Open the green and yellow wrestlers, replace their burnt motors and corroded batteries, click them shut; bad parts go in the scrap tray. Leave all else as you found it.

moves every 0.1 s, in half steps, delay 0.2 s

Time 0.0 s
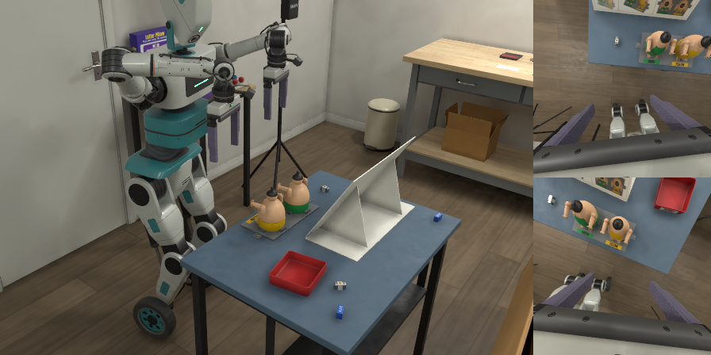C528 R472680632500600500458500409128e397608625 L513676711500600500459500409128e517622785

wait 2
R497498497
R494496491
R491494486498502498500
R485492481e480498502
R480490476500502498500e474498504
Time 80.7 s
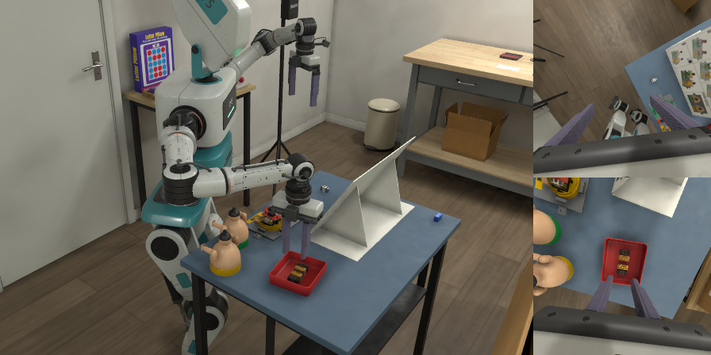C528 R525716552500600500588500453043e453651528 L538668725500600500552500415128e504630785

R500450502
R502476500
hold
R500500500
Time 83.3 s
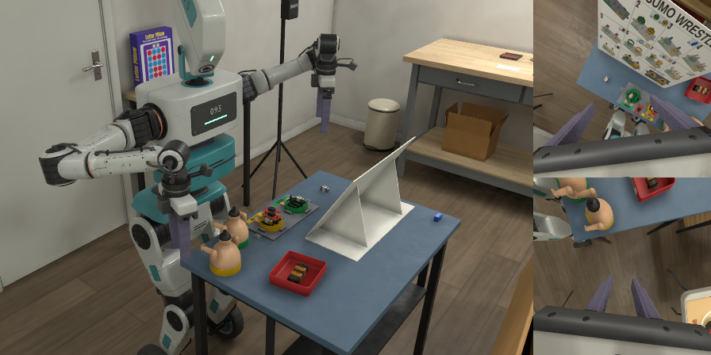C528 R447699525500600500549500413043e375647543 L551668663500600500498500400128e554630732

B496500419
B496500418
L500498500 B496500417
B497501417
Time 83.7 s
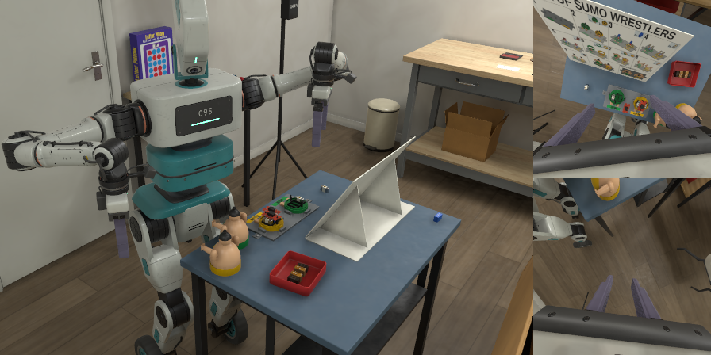C528 R410699528500600500526500403043e345647563 L545668636500600500474500404128e565630702

L500500500 B497501416
B497500416
B496500417
B496500418
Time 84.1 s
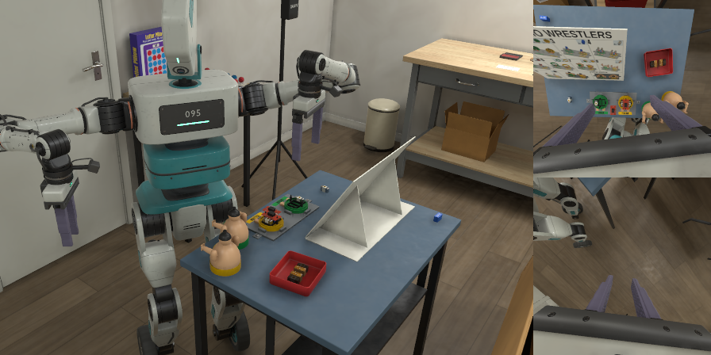C528 R374699541500600500500500400043e320647591 L532668610500600500450500414128e569630669

B496500419
B497500420
B497501422
B497501424
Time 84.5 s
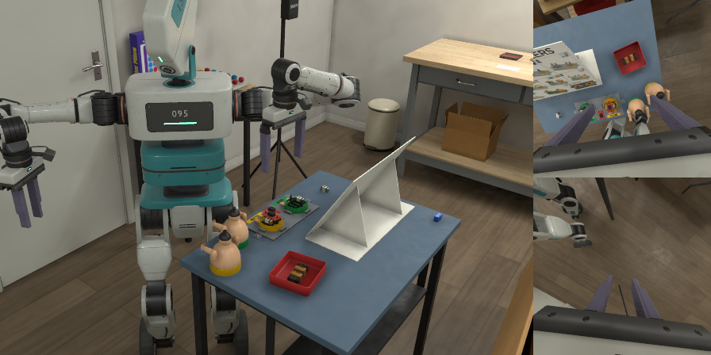C528 R342699562500600500475500403043e303647625 L513668589500600500429500429128e563630636

B497500427
B497500429
B497500432
B497500436
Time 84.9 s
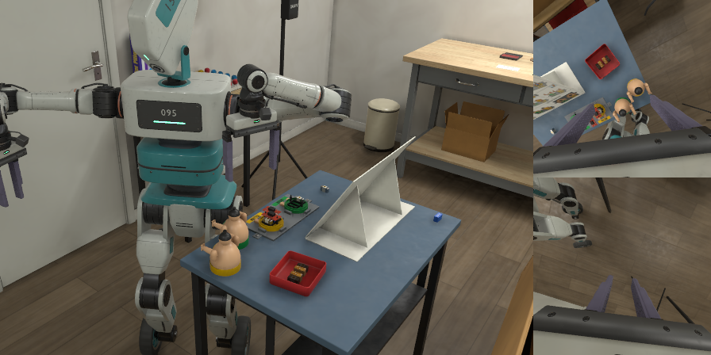C528 R319699588500600500453500412043e296647658 L491668574500600500415500448128e551630608

B497500440
B498500443
B498500447
L502500500 B498500451
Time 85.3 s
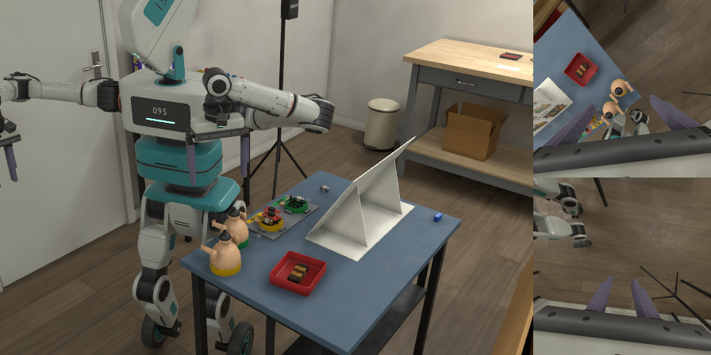C528 R304699614500600500436500423043e296647688 L470668565500600500406500466128e536630587

B498500456
R502500498 B498500461
B499500465
B499500470
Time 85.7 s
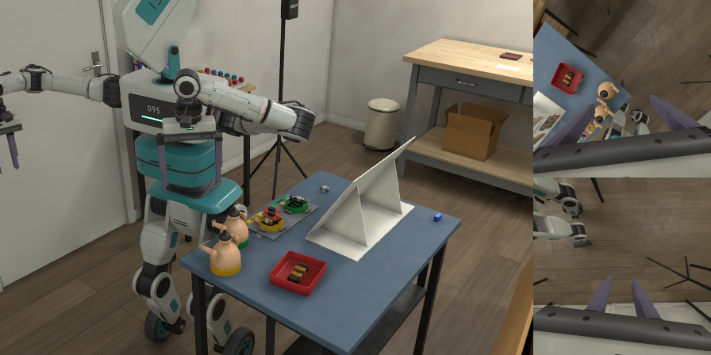C528 R297699636500600500425500434043e300647710 L453668562500600500402500481128e521630573

B499500475
B499500481
B499500486
R500500498 L502500500 B499500491
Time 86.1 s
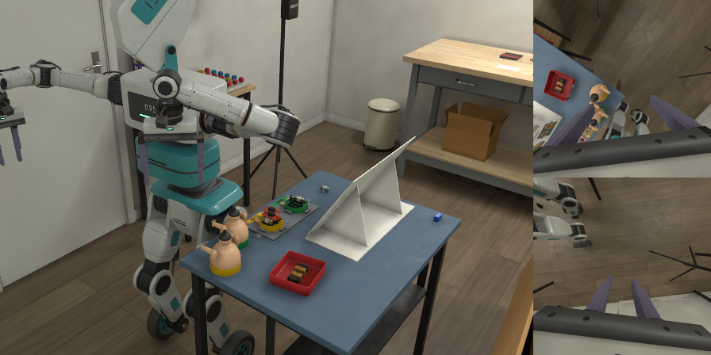C528 R294699650500600500419500442043e304647722 L442668561500600500400500491128e511630566

hold
B496500500
B488500500
B477500500
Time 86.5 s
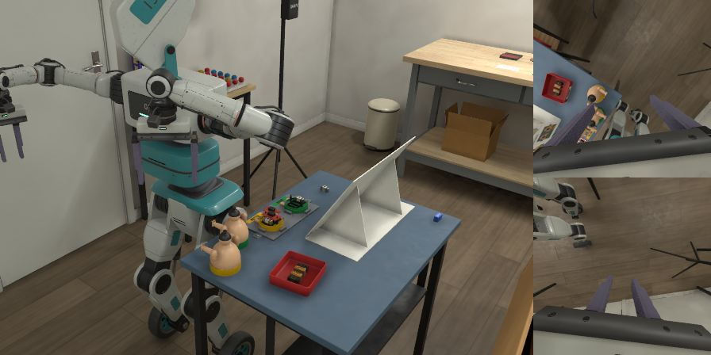C528 R293699654500600500417500444043e305647726 L439668561500600500400500494128e508630564

B467500500
B459500500
B452500500
B446500500
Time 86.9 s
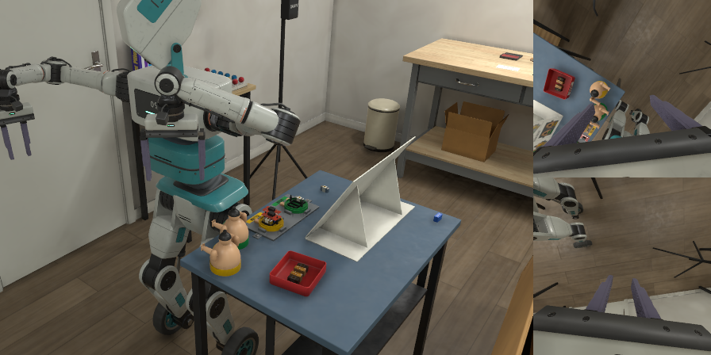C528 R299699661500600500417500444043e311647734 L445668568500600500400500494128e514630571

B441500501
B437500501
B434500500
B433500500
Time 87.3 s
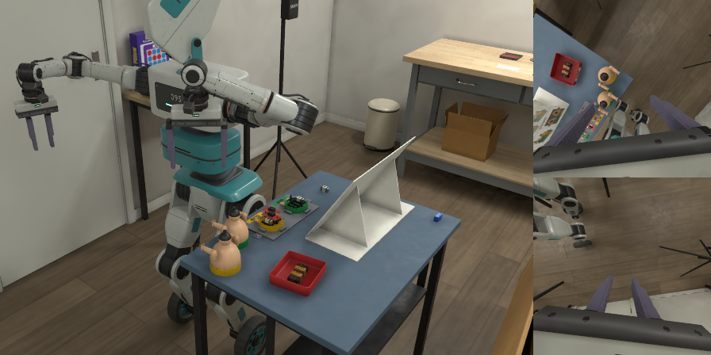C528 R313699680500600500417500444043e325647753 L459668588500600500400500494128e528630590

B434500500
B436500501
B440500501
B445500500
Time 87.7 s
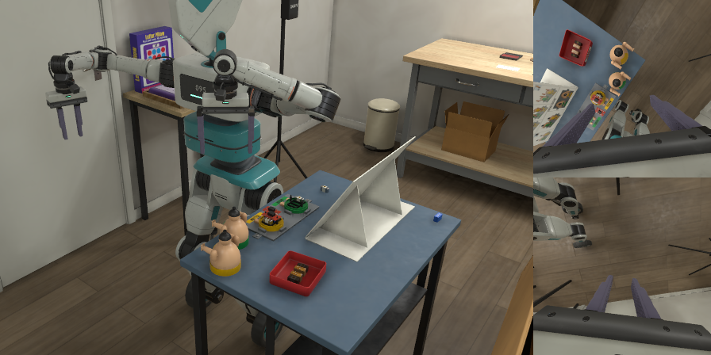C528 R331699704500600500417500444043e342647776 L477668612500600500400500494128e546630614

B450500500
B457500500
B466500500
B475500500
